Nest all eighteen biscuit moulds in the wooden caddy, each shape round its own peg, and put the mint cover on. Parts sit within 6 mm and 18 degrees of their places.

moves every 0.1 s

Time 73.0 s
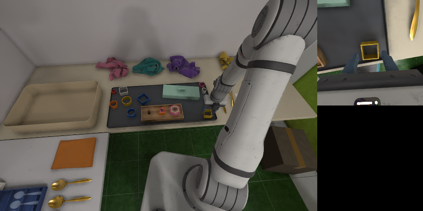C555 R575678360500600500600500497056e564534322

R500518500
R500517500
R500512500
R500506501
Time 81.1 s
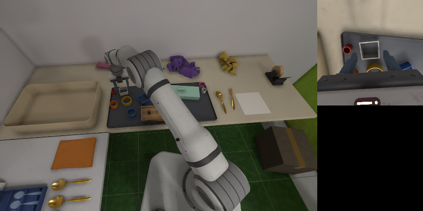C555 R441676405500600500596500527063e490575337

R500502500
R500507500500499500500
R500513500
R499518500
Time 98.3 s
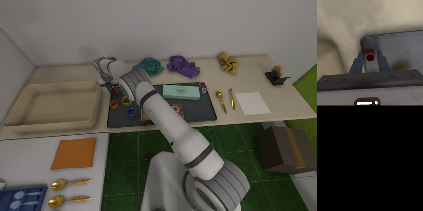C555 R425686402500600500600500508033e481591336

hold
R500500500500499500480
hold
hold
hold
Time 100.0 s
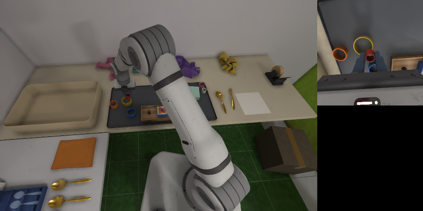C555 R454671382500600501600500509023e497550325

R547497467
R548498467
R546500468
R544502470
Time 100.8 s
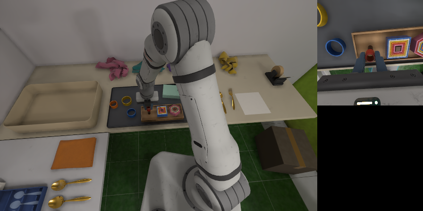C555 R487672361500600500600500509023e512534317

R501501499
hold
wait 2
R500502500
R500504500
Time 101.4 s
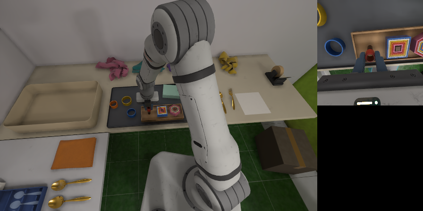C555 R487672360500600500600500509023e512534317

R500505500
R500505500
R500505500
R500506500
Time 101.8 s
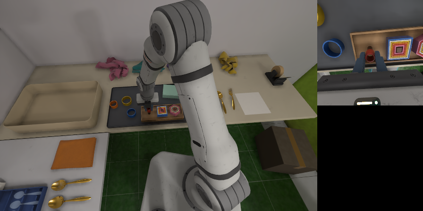C555 R487675360500600500600500509023e511535318

R499506500
R500506500
R500505500
R500505500
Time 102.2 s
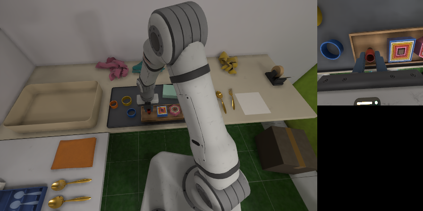C555 R487677360500600500600500509023e510537320

R500506500
R500506500
R500506500
R500505500
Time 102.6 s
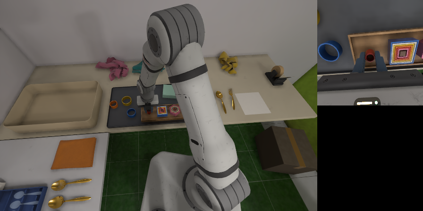C555 R486680361500600500600500509023e509539321

R500506499
R500504500
R500502500
hold
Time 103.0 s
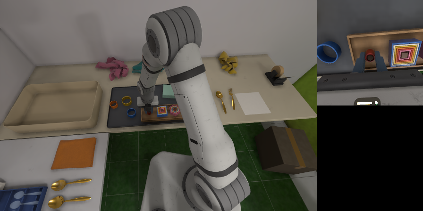C555 R486681360500600500600500509023e509540322

hold
R500500500500500500510
R500498500500500500507
R500491500
R501483500
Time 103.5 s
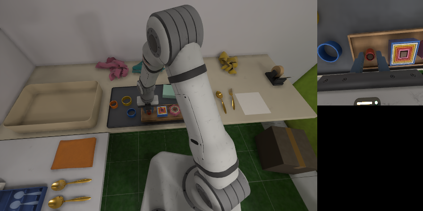C555 R486680360500600500600500509030e509539321

R502478500
R505478502500500500511
R516482508
R528487514
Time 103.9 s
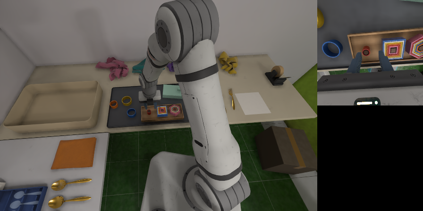C555 R491671363500600500600500509041e514533317

R540491519
R546493523
R549495524
R549497524
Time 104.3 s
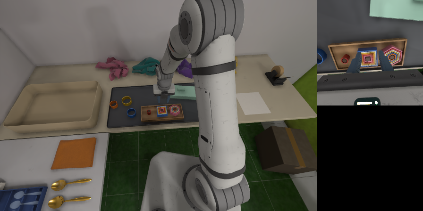C555 R510668372500600500600500509041e525532320

R549498524
R549498525
R549499524
R549500524
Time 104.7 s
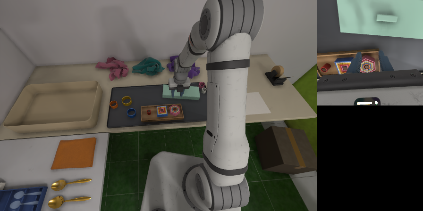C555 R528668382500600500600500509041e536534325

R549501524
R549501524
R549502524
R549503524
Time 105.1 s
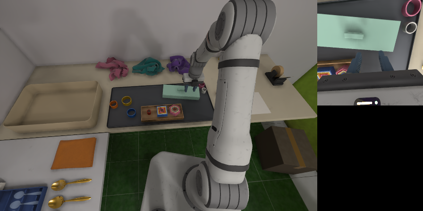C555 R551669393500600500600500509041e547538330

R549505524
R549506524
R546509522500501500500
R541511520
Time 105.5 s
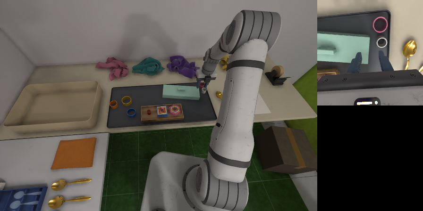C555 R571672403499600500600501508041e558546336

R529512515
R517512509500500499500
R507507503
R502502501
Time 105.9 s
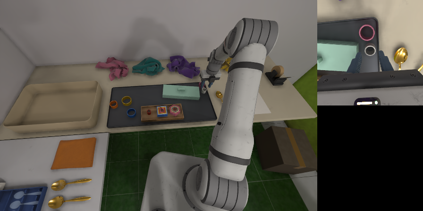C555 R578676406500600499600500509041e563552340

hold
hold
R500505500
R500510500
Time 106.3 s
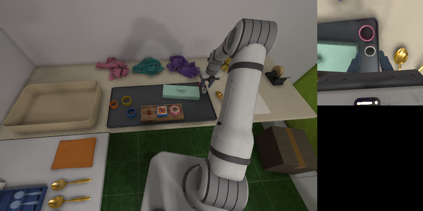C555 R578677406500600500600500509041e563553341

R500516500
R500519500
R500517500
R500512500
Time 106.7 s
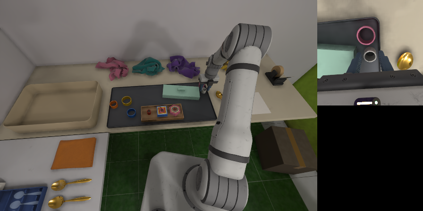C555 R578684406500600499600500508041e563557343

R500506500
hold
hold
R500499499501500500479
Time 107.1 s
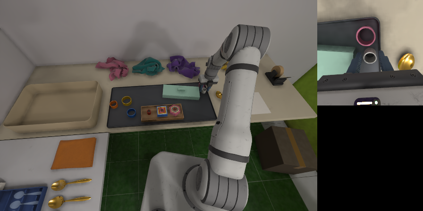C555 R578685406500600500600500508041e564558344

hold
R500500500500500500500
hold
R500498500
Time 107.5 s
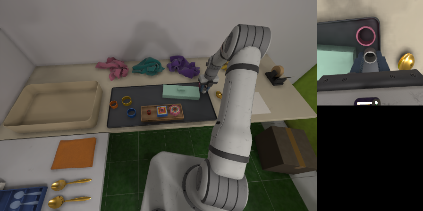C555 R578685406500600500600500509030e564558344

R500490500
R499482499
R495477497
R488478494
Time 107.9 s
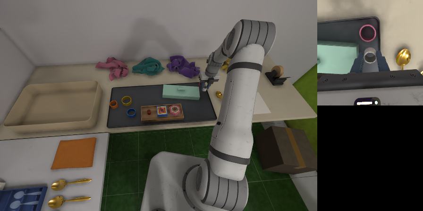C555 R577679406500600500600500509030e563554341

R474482487
R460485480
R452488476
R449491475
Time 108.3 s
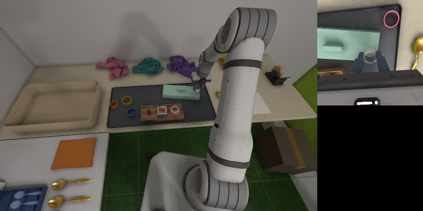C555 R560672397500600500600500508030e554544335

R449494474
R448495474
R448496474
R448497474
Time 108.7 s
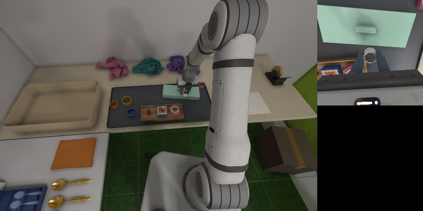C555 R538670386500600500600499508030e542537329

R448498474
R448499474
R448499474
R449500474
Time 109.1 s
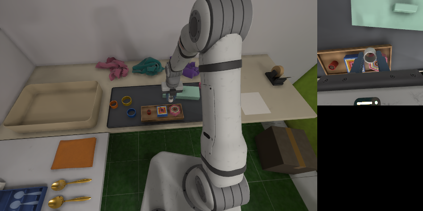C555 R516669375501600500600499508030e530534324

R448501475
R448501475
R450502475
R455503477
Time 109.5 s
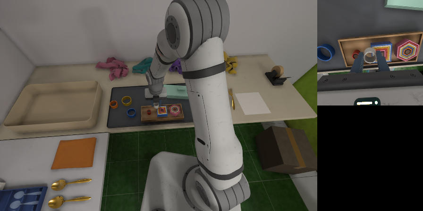C555 R495670365501600500600499508030e518533319

R465504483
R477505489
R489504495
hold
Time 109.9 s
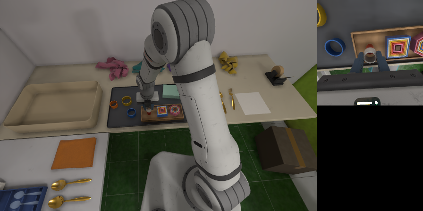C555 R486672360500600500600500508030e512534317

hold
hold
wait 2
R500501500
R500503500
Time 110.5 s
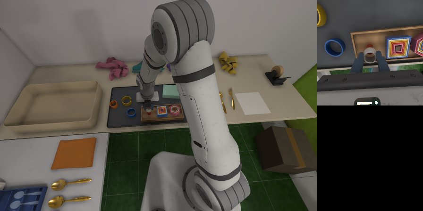C555 R487672360500600500600500508030e512534317

R500505500
R500505500
R499505500501499500500
R499505500
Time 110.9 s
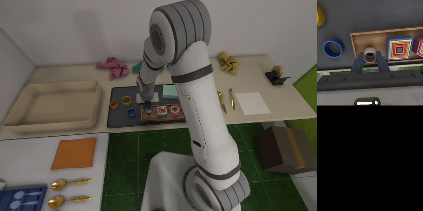C555 R486674360500600500600500509030e511535318

R500506499500500500500
R501506500
R500506500
R500505500
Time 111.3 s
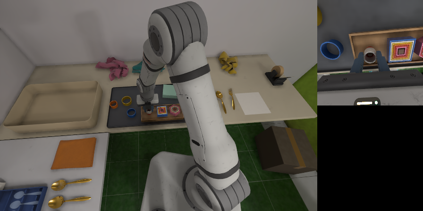C555 R486677360500600500600500509030e510537319

R500505500
R500505500
R500506500
R500506500
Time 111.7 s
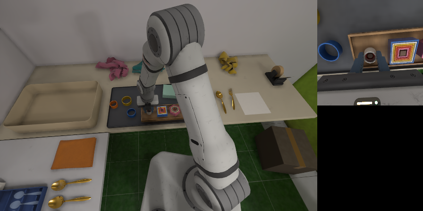C555 R486680360500600500600500509030e509538321

R500506500
R500505500
R500503500
hold
hold
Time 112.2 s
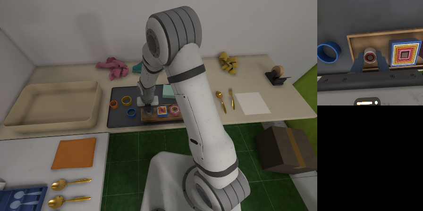C555 R486681360500600500600500509030e509540322

R500500500500500500510
R500498500500500500507
R500490500
R501482500
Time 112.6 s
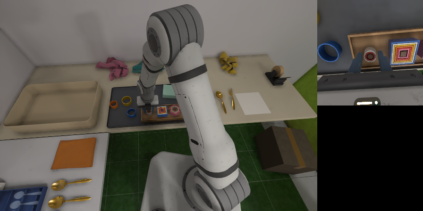C555 R486679360500600500600500509037e509539321

R502478501
R506479503500500500511
R517483511
R529487519
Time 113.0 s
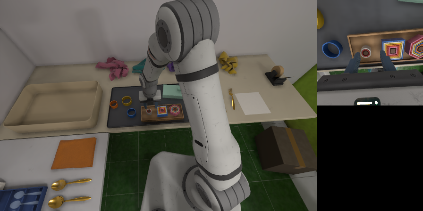C555 R491671364500600500600500509048e514533318

R540491525
R545493529
R547495530
R547497531
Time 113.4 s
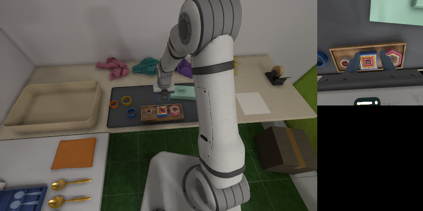C555 R510668376500600500600500509048e525533322

R548498530
R548498530
R548499530
R547500531
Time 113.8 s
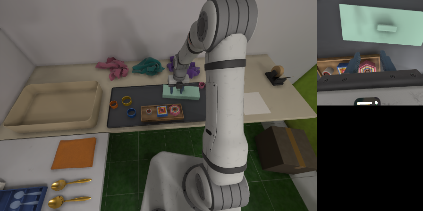C555 R530668389499600500600501509048e536536328

R547501531
R548501531
R548503530
R547504530
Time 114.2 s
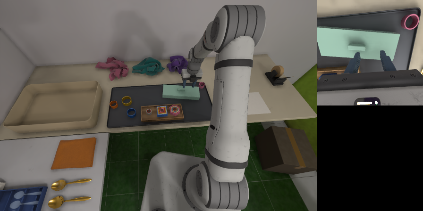C555 R550669402499600500600501509048e546542334

R547505530
R547506530
R545508529
R540511526
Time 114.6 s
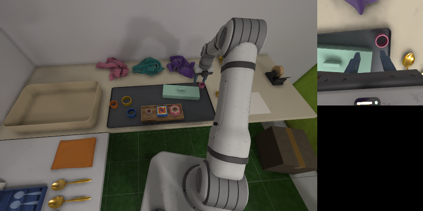C555 R569672414499600500600501509048e557552341

R528513518
R517512511
R507507505
hold
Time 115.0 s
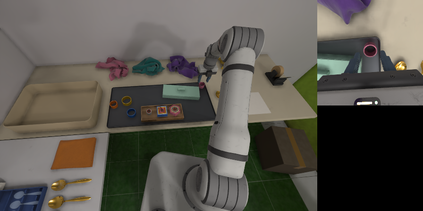C555 R576676419500600500600500509048e561560345

hold
hold
hold
R500505500
R500510500
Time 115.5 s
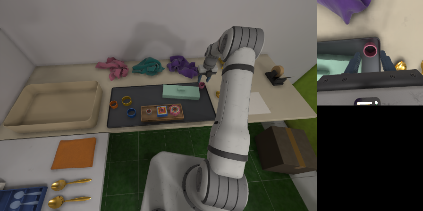C555 R576677419500600500600500509048e561560346

R500516500
R500518500
R500516500
R500512500
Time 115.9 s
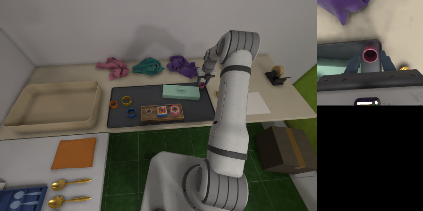C555 R576683419500600500600500509048e562564348

R500506500
hold
hold
R500500499500500500479
hold
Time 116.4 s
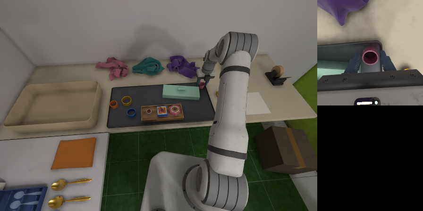C555 R576685419500600500600500509048e562565348

hold
hold
hold
hold
R500494500
